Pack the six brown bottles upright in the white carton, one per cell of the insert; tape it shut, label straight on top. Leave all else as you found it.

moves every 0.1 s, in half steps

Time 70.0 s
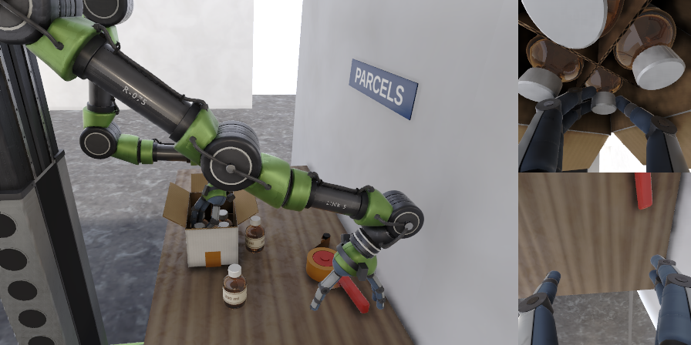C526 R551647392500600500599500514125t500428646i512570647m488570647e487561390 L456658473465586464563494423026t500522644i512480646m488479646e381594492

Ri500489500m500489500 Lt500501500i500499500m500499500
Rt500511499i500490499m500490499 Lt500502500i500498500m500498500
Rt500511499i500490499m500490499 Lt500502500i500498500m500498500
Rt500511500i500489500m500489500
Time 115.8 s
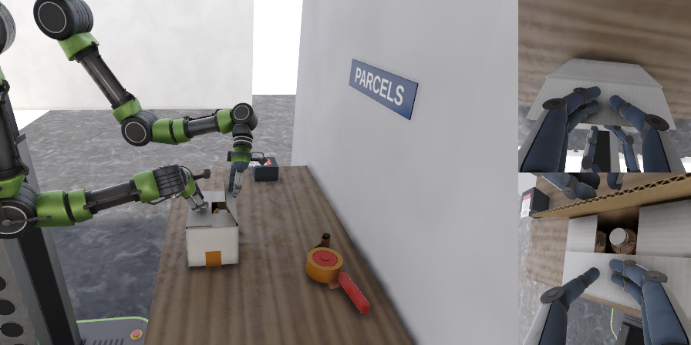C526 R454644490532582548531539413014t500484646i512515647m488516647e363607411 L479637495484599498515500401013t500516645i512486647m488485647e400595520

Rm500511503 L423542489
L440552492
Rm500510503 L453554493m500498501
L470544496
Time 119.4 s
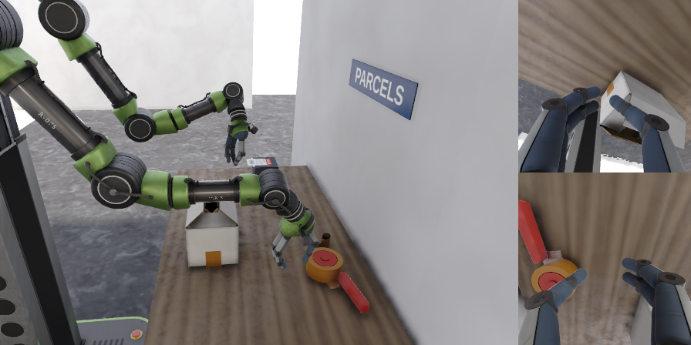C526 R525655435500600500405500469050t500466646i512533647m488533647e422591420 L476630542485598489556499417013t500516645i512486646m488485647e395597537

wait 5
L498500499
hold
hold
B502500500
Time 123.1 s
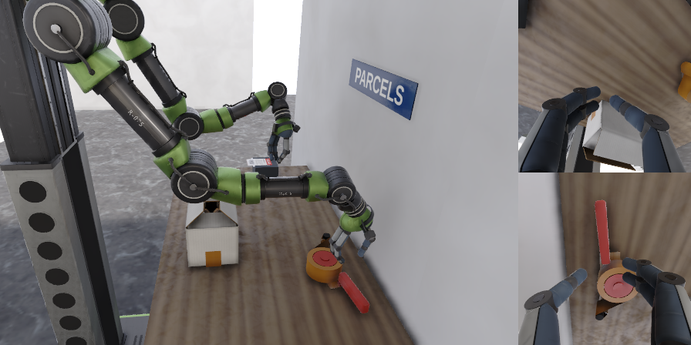C526 R565656443500600500405500469050t500466646i512533647m488533647e463591428 L516630550486598489556499417013t500516645i512486646m488485647e434597545

R499556497
R499552497
R499534497 L498498499
hold
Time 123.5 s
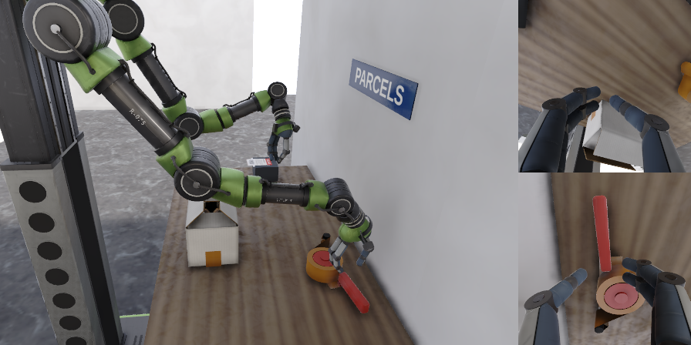C526 R565664443500600500405500469050t500466646i512533647m488533647e464589428 L516630550486598489556499417013t500516645i512486646m488485647e434597545

R498504499
hold
hold
hold
R497518501
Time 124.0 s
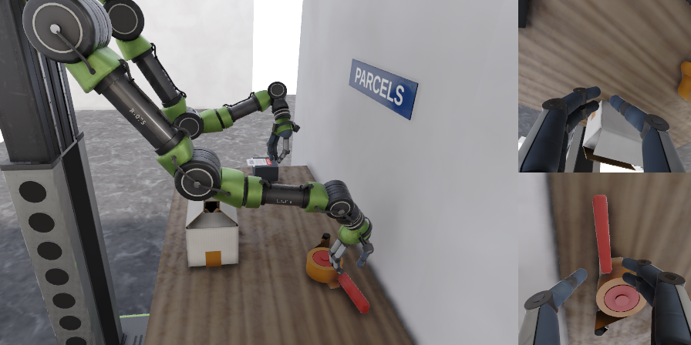C526 R566665443500600500405500469050t500466646i512533647m488533647e465589428 L516630550486598489556499417013t500516645i512486646m488485647e434597545

R497538501
R497556501
R497564501
R496562500
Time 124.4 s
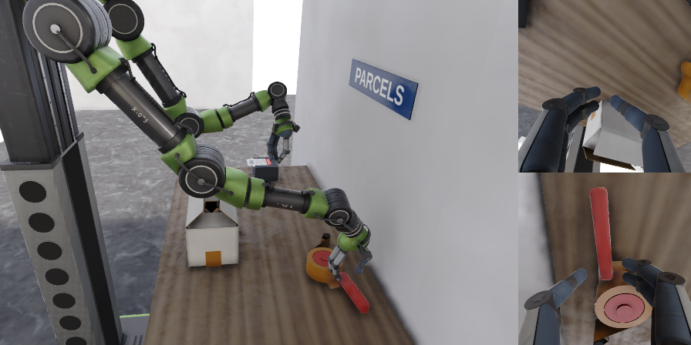C526 R566672443500600500405500469050t500466646i512533647m488533647e468587429 L516630550486598489556499417013t500516645i512486646m488485647e434597545

R498556499
R497538498
hold
hold
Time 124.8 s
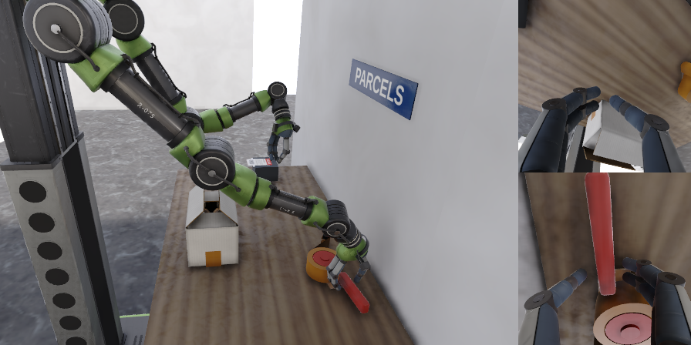C526 R566680443500600500405500469050t500466646i512533647m488533647e473582429 L516630550486598489556499417013t500516645i512486646m488485647e434597545

R496500500
hold
hold
Rt500505500i500496500m500496500
Ri500495500m500495500
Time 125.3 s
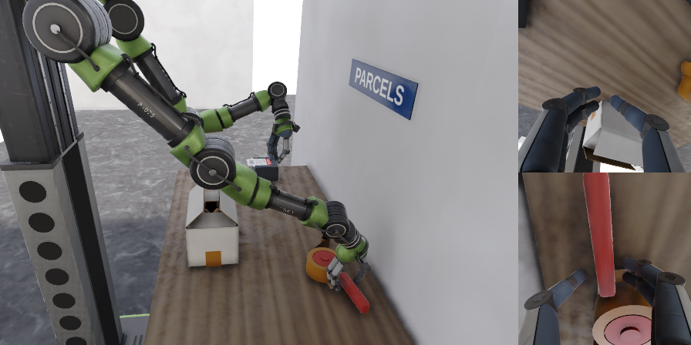C526 R566680443500600500405500469048t500467646i512532647m488532647e473582429 L516630550486598489556499417013t500516645i512486646m488485647e434597545

Rt500505500i500495500m500495500
Rt500506500i500495500m500495500
Rt500506500i500495500m500495500
Rt500506500i500495500m500495500
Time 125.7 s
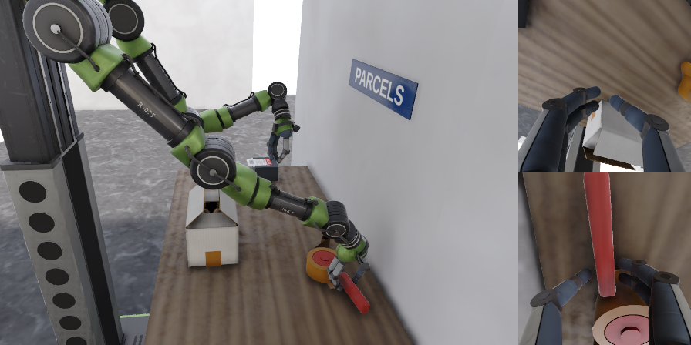C526 R566680443500600500405500469037t500473646i512527647m488527647e473582429 L516630550486598489556499417013t500516645i512486646m488485647e434597545

Rt500506500i500495500m500495500
Rt500506500i500495500m500495500
Rt500506500i500495500m500495500
Rt500506500i500495500m500495500
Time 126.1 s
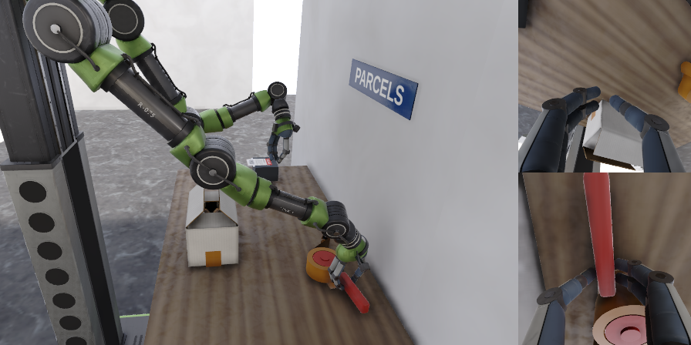C526 R566680443500600500405500469022t500481646i512520647m488520647e473582429 L516630550486598489556499417013t500516645i512486646m488485647e434597545

Rt500506500i500495500m500495500
Rt500505498i500497499m500496499
Rt500515493i500489496m500489496
Rt500524487i500481492m500481492
Rt500526486i500479491m500479491
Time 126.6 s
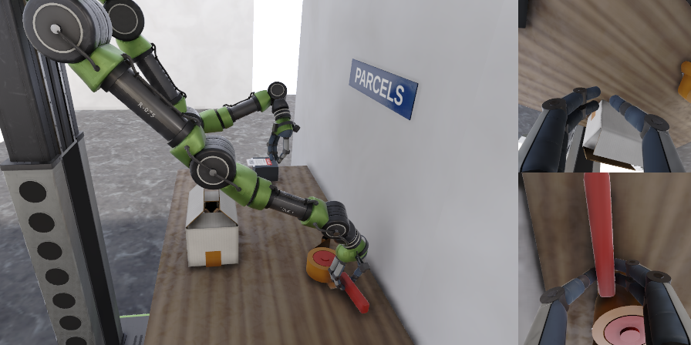C526 R566680443500600500405500469017t500484645i512518647m488518647e473582429 L516630550486598489556499417013t500516645i512486646m488485647e434597545

Ri500478491m500478491
hold
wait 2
R496496500
R494494499
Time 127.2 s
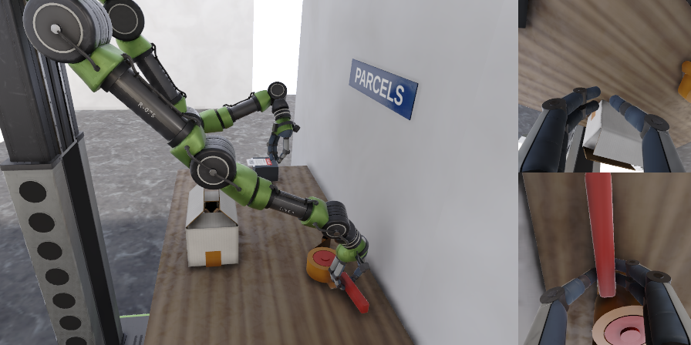C526 R566680443500600500405500469016t500485645i512518646m488518647e473582429 L516630550486598489556499417013t500516645i512486646m488485647e434597545

hold
hold
hold
hold
hold
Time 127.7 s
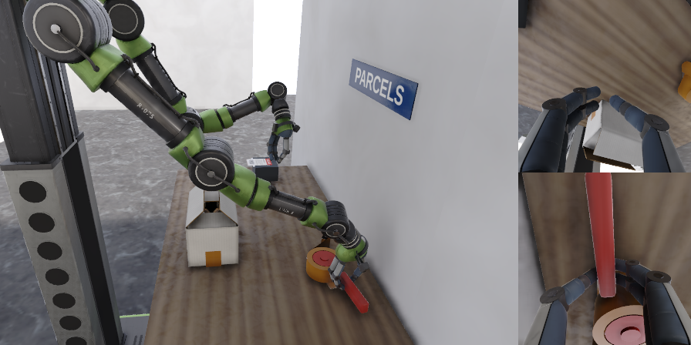C526 R565680443500600500405500469016t500485645i512518646m488518647e472583429 L516630550486598489556499417013t500516645i512486646m488485647e434597545

R494494499505500491500
R489490496510500483500
R481484493517500468500
R476478490523500458500
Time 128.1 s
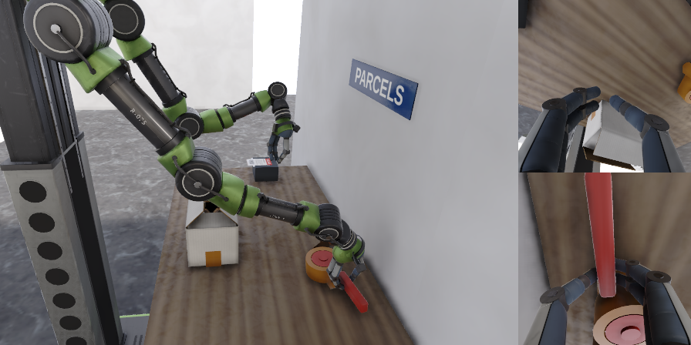C526 R565679443510599505405511469016t500485645i512518646m488518647e465589428 L516630550486598489556499417013t500516645i512486646m488485647e434597545

R470476487525500450500
R469472486527500446500
R469474486527500446500
R470478484527500451500
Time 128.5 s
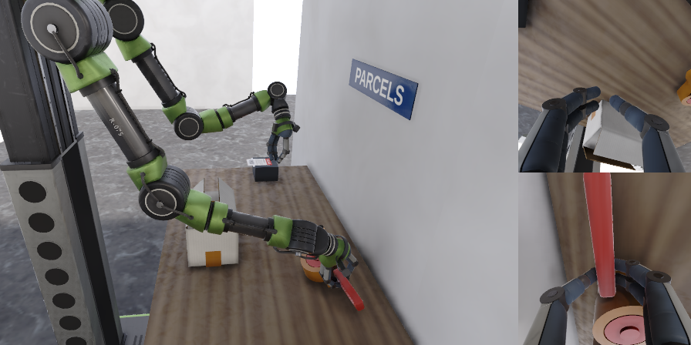C526 R561675441536591519413540472016t500485645i512518646m488518647e446600424 L516630550486598489556499417013t500516645i512486646m488485647e434597545

R472480484525500454500
R472484484524502456500
R471484483523502453500
R471470483523502453500
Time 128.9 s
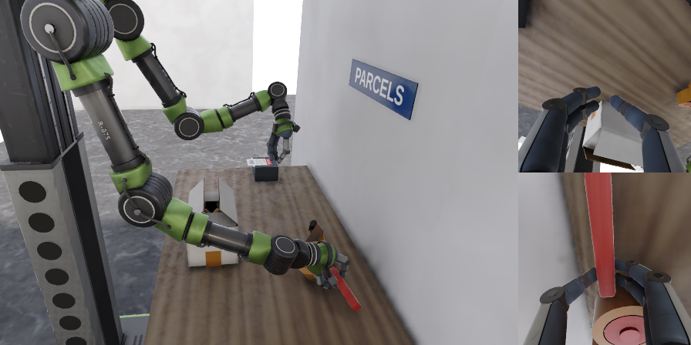C526 R557673439555578531424562479016t500485645i512518646m488518647e435603422 L516630550486598489556499417013t500516645i512486646m488485647e434597545

R472446481523502453500
R478412482518502462500
R486380489513502475500
R493358491507500481500t500523489i500478491m500475488
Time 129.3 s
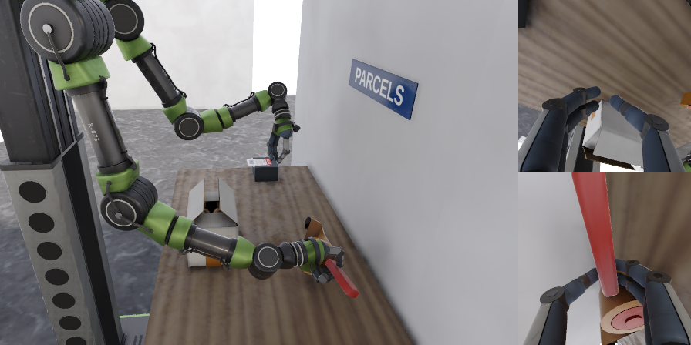C526 R554660437569563536437577486016t500486644i512518646m488520648e426606421 L516630550486598489556499417013t500516645i512486646m488485647e434597545

R494350490503496476500
R493364480499494462500
R493388468499490443500
R495410457495492427500
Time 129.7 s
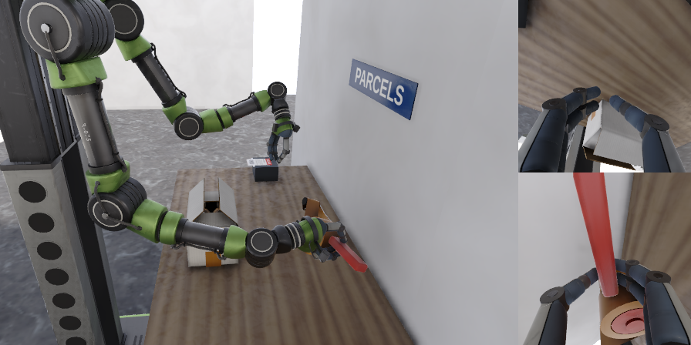C526 R554639434579548539455588483016t500486644i512518646m488520648e419606421 L516630550486598489556499417013t500516645i512486646m488485647e434597545

R496422449492494416500
R498420441484498414500
R499410432473502416500
R498396425458506426500
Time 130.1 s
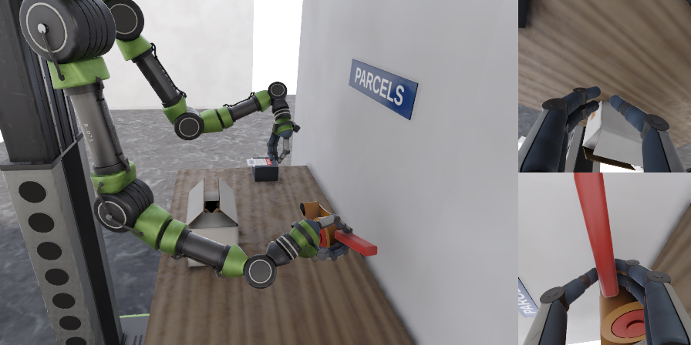C526 R555627425592512537498596473016t500486644i512518646m488520647e423606419 L516630550486598489556499417013t500516645i512486646m488485647e434597545

R496384421441510442500
R496374416429514455500
R496370416422516467500
R497370415419518473500
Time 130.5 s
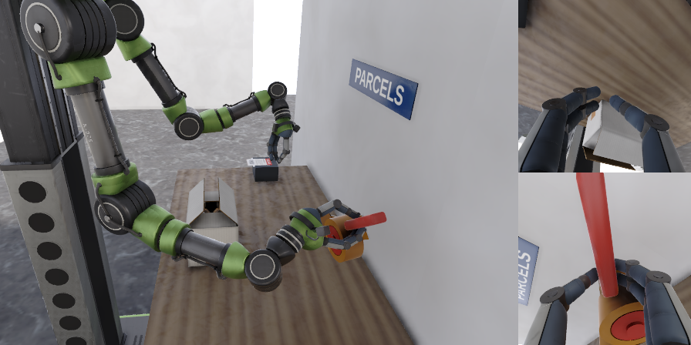C526 R555607412596501528517577439016t500486644i512518646m488520647e425606417 L516630550486598489556499417013t500516645i512486646m488485647e434597545

R497370415418520477500
R497378419422520482500t500522489m500474488
R497392426432518485500
R498412441446514489500
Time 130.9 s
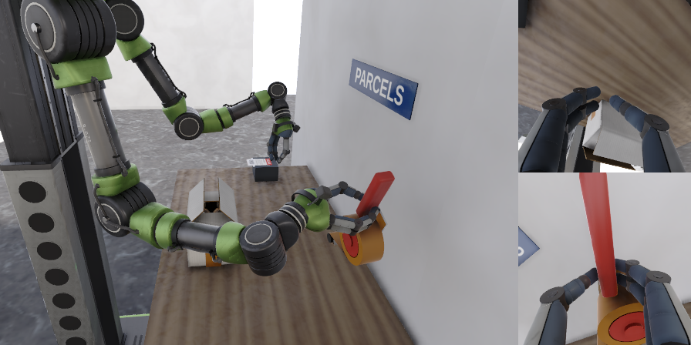C526 R555590400598500519517545412016t500486644i512518646m488519647e426605414 L516630550486598489556499417013t500516645i512486646m488485647e434597545

R496432456458510492500
R497452473473508495500
R498472485
hold
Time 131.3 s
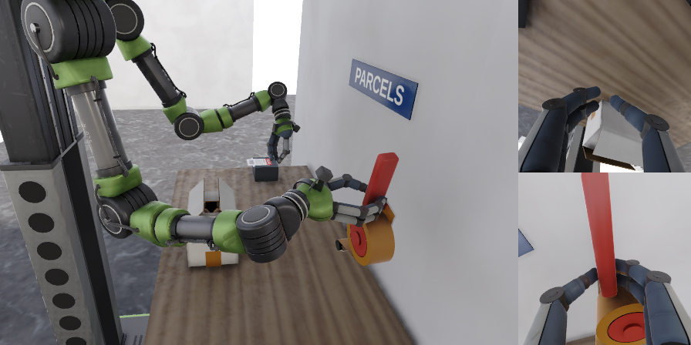C526 R555583395599500515514530406016t500486644i512518646m488519646e428604412 L516630550486598489556499417013t500516645i512486646m488485647e434597545

hold
R497496501498500499500
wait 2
B498501500
B491504500
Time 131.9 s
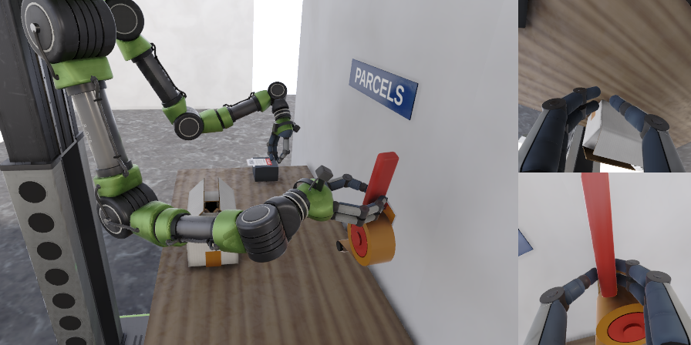C526 R555583395599500514514529405016t500486644i512518646m488519646e428604412 L516630550485598489556499417013t500516645i512486646m488485647e434597545

B481509500
B471514500
R485488505 B462519501
Rt500522490i500477490 B454523501
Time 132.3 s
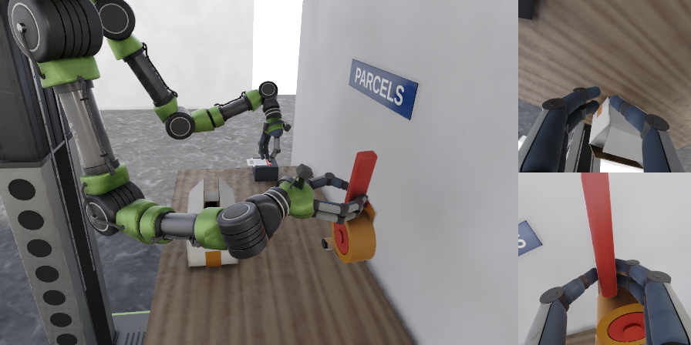C526 R544583398599500515514530405016t500486644i512518646m488519646e416605416 L505630553485598489556499417013t500516645i512486646m488485647e422597548

B448526501
B443528500
B439530500
B438530500
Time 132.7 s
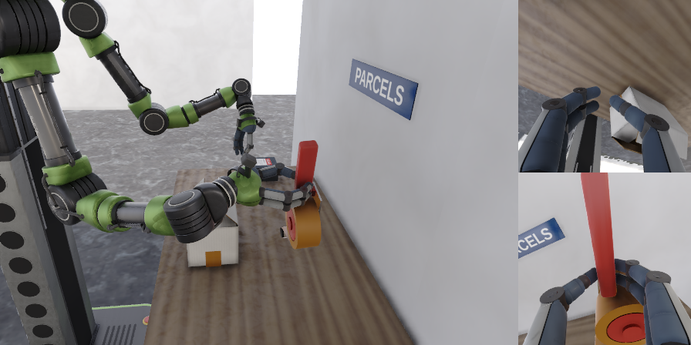C526 R522582406599500515514529405016t500485645i512518646m488518646e392604424 L483630561486598489556499417013t500516645i512486646m488485647e398597557

B438530501
B439529501
B442528501
B448526501
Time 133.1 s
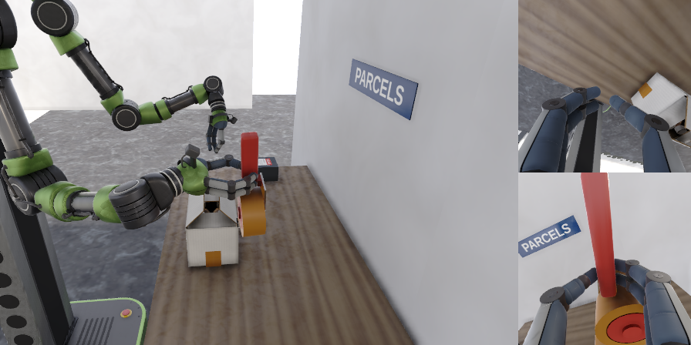C526 R492582416599500515514529405016t500485645i512518646m488518646e365604432 L452630571486598489556499417013t500516645i512486646m488485647e371597565

B454523501
B462519500
B471514500
B480510500
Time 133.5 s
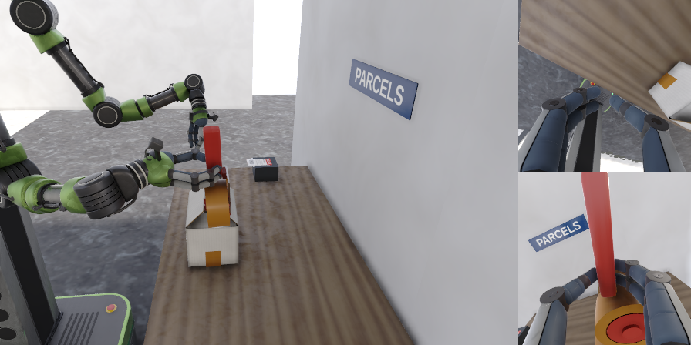C526 R474582422599500515514529405016t500485645i512518646m488518646e348604438 L434630577486598489556499417013t500516645i512486646m488485647e353597571

B490505500
hold
hold
hold
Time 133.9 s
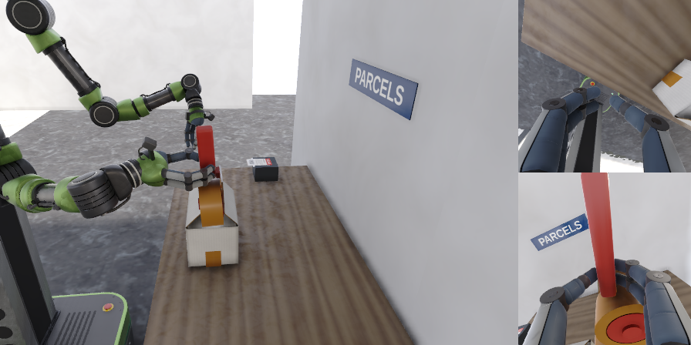C526 R472583423599500515514529405016t500485645i512518646m488518646e345604439 L432630578486598489556499417013t500516645i512486646m488485647e351597572

hold
hold
hold
hold
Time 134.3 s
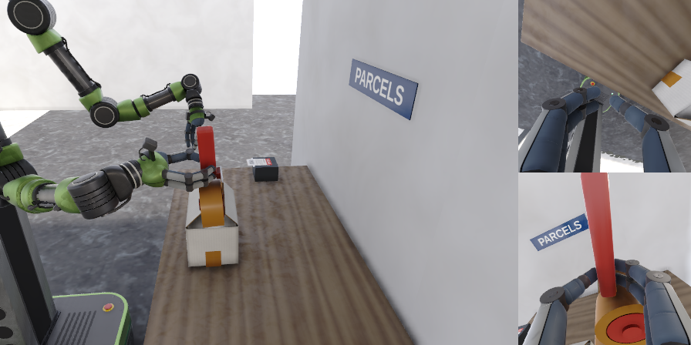C526 R472582422599500515514529406016t500485645i512518646m488518646e345604439 L432630578486598489556499417013t500516645i512486646m488485647e350597572

hold
hold
R497500501 L497502501
R496506500e503510499 L497510501e502510501
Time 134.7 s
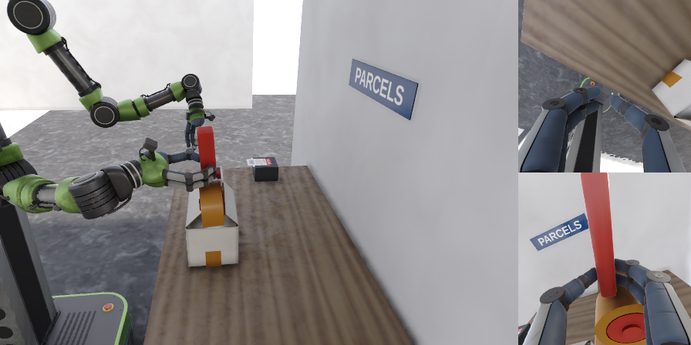C526 R472583422599500515514529406016t500485645i512518646m488518646e345604439 L432630578486598489556499417013t500516645i512486646m488485647e350597572

R495522501e503526499 L495524501e502526501
R495540501e503542499 L497542501e502542501
R497558501e502552501 L497560501e502552501
R499566502e500556500 L499568502e500556500
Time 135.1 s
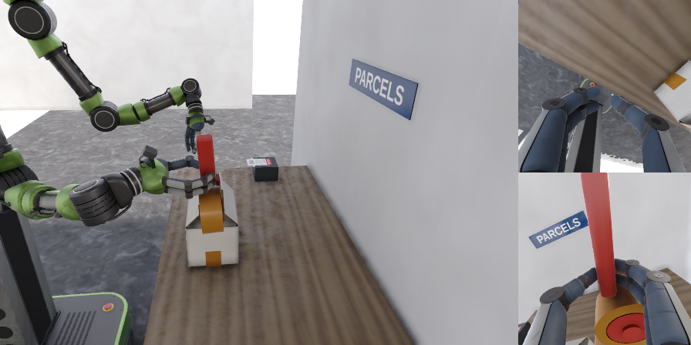C526 R472588422599500515514529405016t500485645i512518646m488518646e345610439 L432636578486598489556499417013t500516645i512486646m488485647e350602572

R499564502e502556501 L497564501e500556500
R497556501e503556499 L497558501e502556501
R497552501e503556499 L496554500e502556501
R496550500e503556499 L497554501e502556501
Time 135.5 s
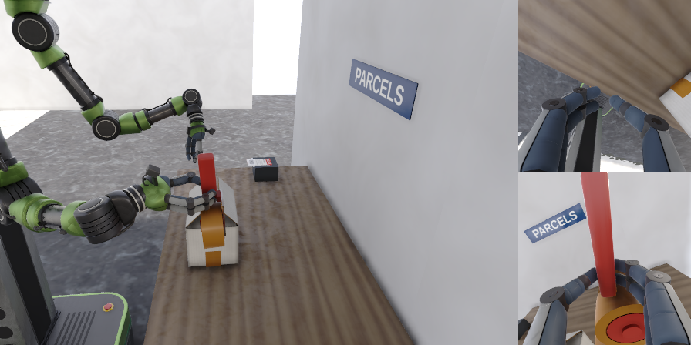C526 R472598422599500515514530406016t500485645i512518646m488518646e345618439 L432646578486598489556499417013t500516645i512486646m488485647e350611572

R497550501e503556499 L497554501e504556500
R497550501e503556499 L497554501e504556500
R497542501e504556498 L497544501e506554501
R496528502e504544498 L497530501e506542501
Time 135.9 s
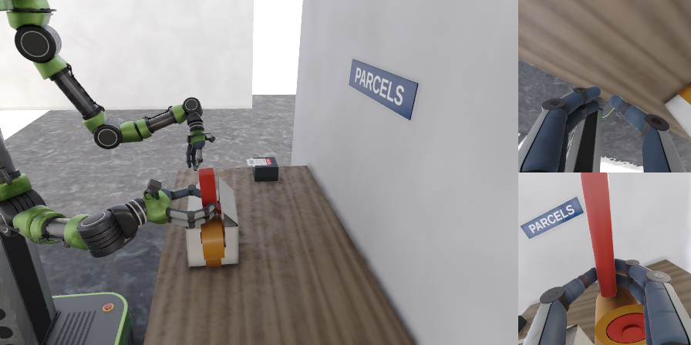C526 R472606422599500515514529406016t500485645i512518646m488518646e345627439 L432653578486598489556499417013t500516645i512486646m488485647e350620572

hold
hold
R497498501
hold
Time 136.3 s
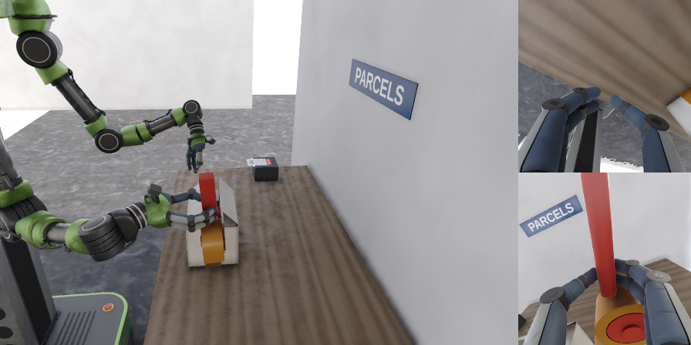C526 R472608422599500515514529406016t500485645i512518646m488518646e345631439 L432656578486598489556499417013t500516645i512486646m488485647e350623572

hold
R498508496508500502500 L504498500503506495500t500506500i500494500m500494500
R499522490518500506500 L509496501508516486500t500514500i500485500m500486500
R500540481529500510500 L519492500514528476500t500522500i500478500m500478500
R502558473541500513500 L526490499519538467500i500482500
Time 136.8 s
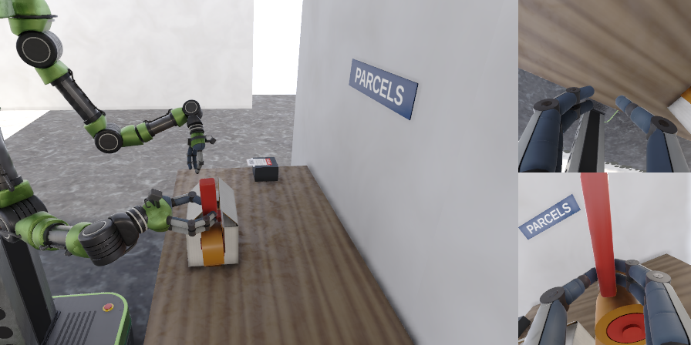C526 R472611421599502515514536408016t500485645i512518646m488518646e345631439 L433656578490599493551499414038t500528646i512473647m488473647e350623571

R502574466554502516500 L536486498525550459500
R503590460564502517500 L544482496529558452500i500495500
R503600455571504517500t500522491 L548478494532564447500
R504604454577504515500 L549472487533568445500
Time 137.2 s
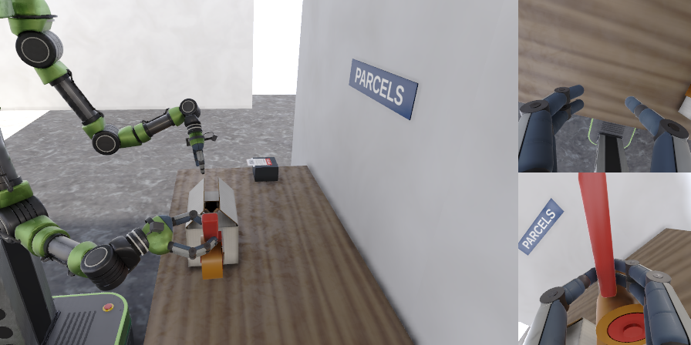C526 R473625415599506516508564423016t500485645i512518646m488518646e345630438 L441654578514599507525503403059t500538645i512462647m488463647e349624569

R504606451578504514500 L551466481533570445500
R504604451579504512500 L551460477534570446500
R503600455574504512500 L551458470534572446500
R502592462568504510500 L548454466536572447500
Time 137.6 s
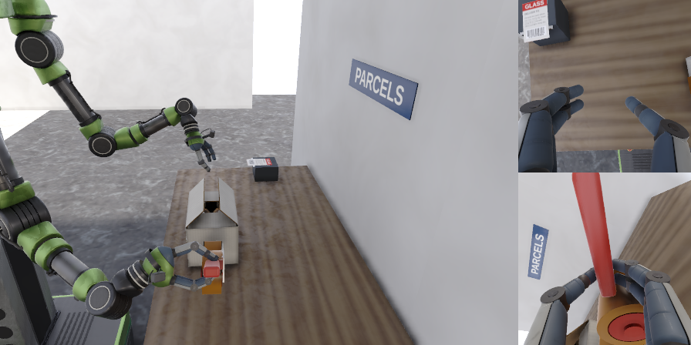C526 R474639409598506517503587451016t500485645i512517646m488518646e349629435 L448649575542590513495517402059t500539645i512462647m488463647e347625567

R501578479555504509500 L545450459536572447500
R497566498543504507500 L541446455536572447500
R495550520527502505500 L536444447537572450500
R492536533 L532444442537572450500
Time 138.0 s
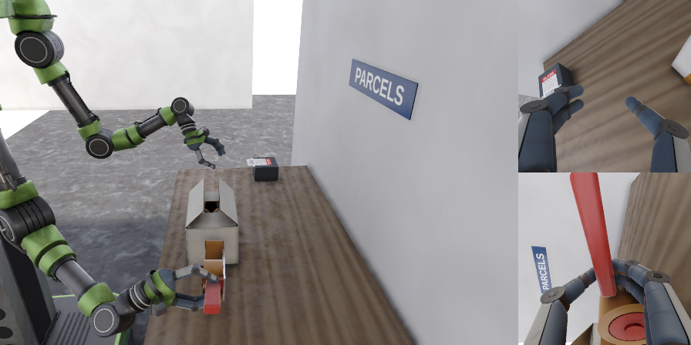C526 R474653406598506517497598480016t500485646i512517646m488518646e353628433 L458640568572570506464544418059t500539645i512462647m488463647e345626565

R493520531 L528444437539574451500
R495510520 L524444435539574451500
Rt500523489 L519446432540574452500
L514448429539574454500
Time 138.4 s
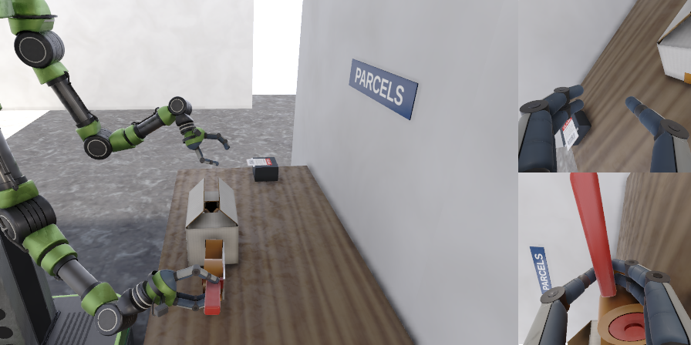C526 R474656409598506517497598482016t500485646i512517646m488518646e352628435 L463631557586549487452570447059t500539645i512462647m488463647e345626563

L509450426541574455500
L505454426541574455500
L500458426543574456500
L495464430539570458500
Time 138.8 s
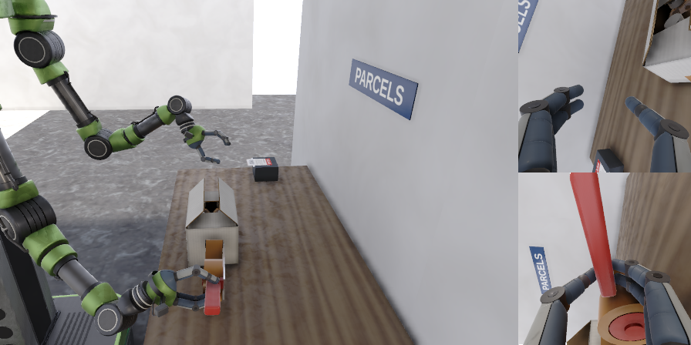C526 R474656409598507517497598482016t500485645i512517646m488518646e352628435 L464623545586534462457589484059t500539645i512462647m488463647e346626562

L494474448530552469500
hold
hold
L497496498
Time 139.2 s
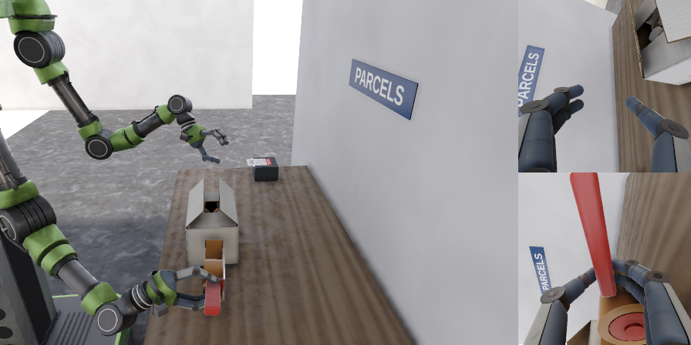C526 R474656409598507517496598482016t500485645i512517646m488518646e352628435 L464620538580529448468595504059t500539645i512462647m488463647e347625561

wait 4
R499496502
R500496504 L496498502
R500496504503500499500
hold
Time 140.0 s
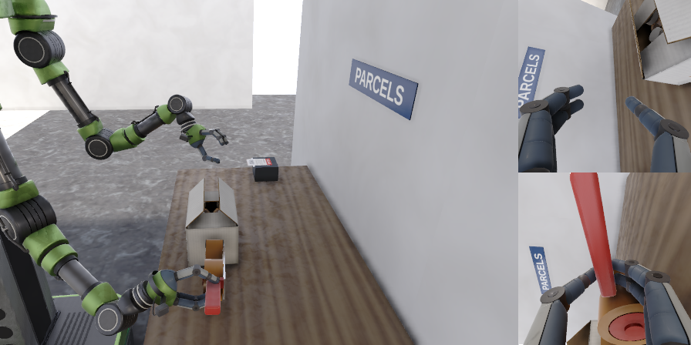C526 R474657410598507517497598482016t500485645i512517646m488518646e353628435 L464620538580529447468595505059t500539645i512462647m488463647e347625561

hold
L498498503
hold
R497496501
L494494490507512492500
L491488469520534482500
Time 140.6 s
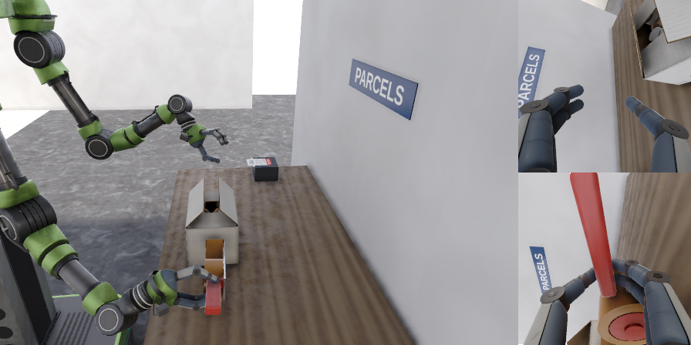C526 R474657410598506517497598483016t500485645i512517646m488518646e353628435 L464620538580529447469595505059t500539645i512462647m488463647e347625561

L487482448532554470500
L486482438540566463500
L483486434544570461500
L481490438547572460500
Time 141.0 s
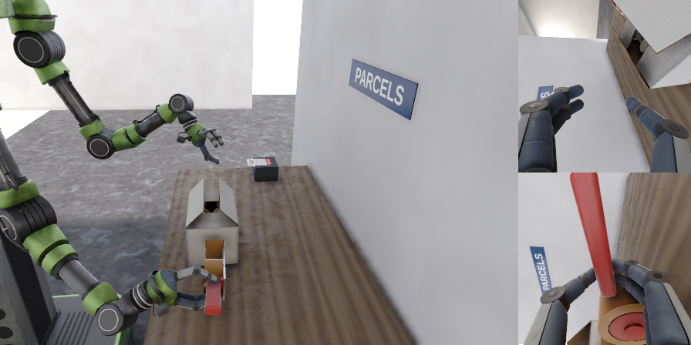C526 R474657410598506517497598483016t500485645i512517646m488518646e353628435 L462618529565529430491595530059t500539645i512462647m488463647e350624560

L479494441547574460500
L479498446549574461500
L480502451549572461500
L483506455550572462500
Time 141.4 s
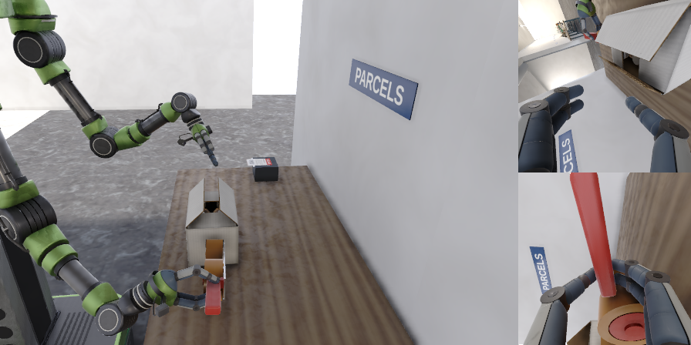C526 R474657410598506517497598483016t500485645i512517646m488518646e353628435 L459617519541538417525583550059t500539645i512462647m488463647e355622558

L486510461550572462500
L487512467552572463500
L491516472552572463500
Ri500480491 L494516478554572464500
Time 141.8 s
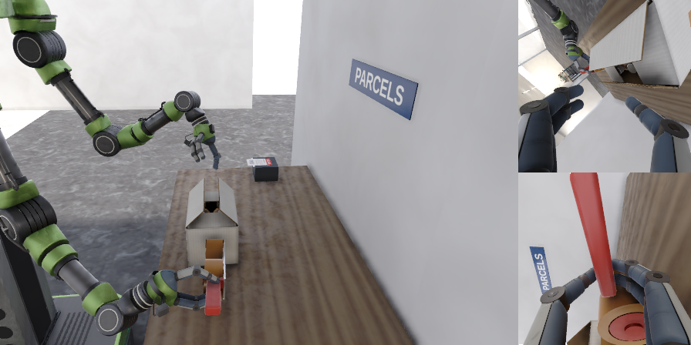C526 R474657410598506517497598483016t500485645i512517646m488518646e353628435 L457620513518555419560559553059t500539645i512462647m488463647e360619555

L500516484554570464500
L506514490555570465500
L509516493554566467500
L511518497552562468500
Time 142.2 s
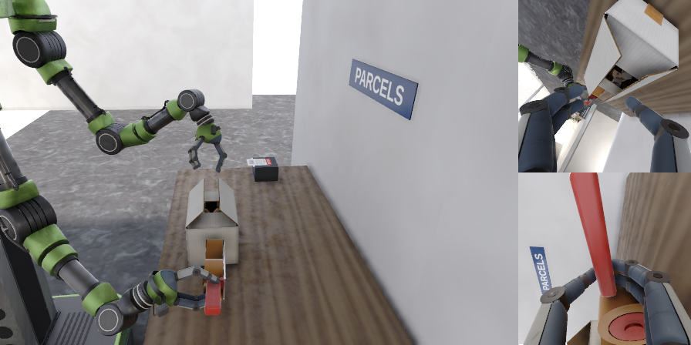C526 R474657410598506517497598483016t500485645i512517646m488518646e353628435 L457623511501575434586532539059t500539645i512462647m488463647e365615551

L512530500544554473500
L510544503537544478500
L505556503526532483500
L502566504518520490500
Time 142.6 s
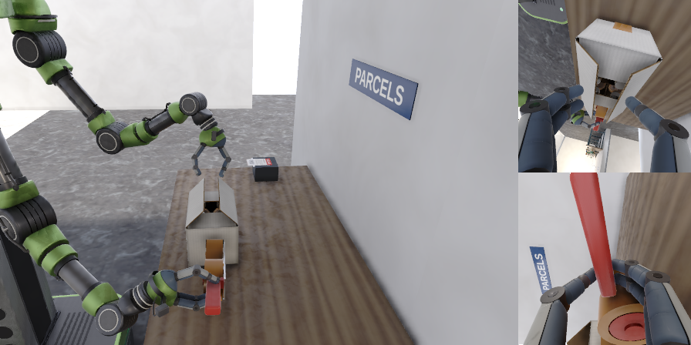C526 R474657410598506517497598483016t500485645i512517646m488518646e353628435 L459629511497588453597514519059t500539645i512462647m488463647e366614548

L499570502509512493500
L499574502
L497572501
L497570501
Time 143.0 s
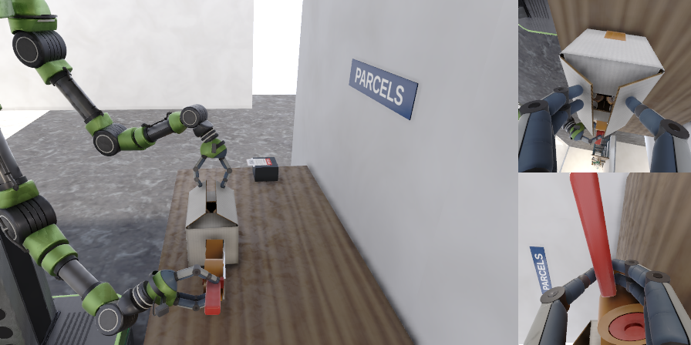C526 R474657410598506517497598483016t500485645i512517646m488518646e353628435 L460640511497590457598510515060t500539645i512461647m488463647e363616549

L495560501
Lt500501500i500501500
hold
L496518502t500503501
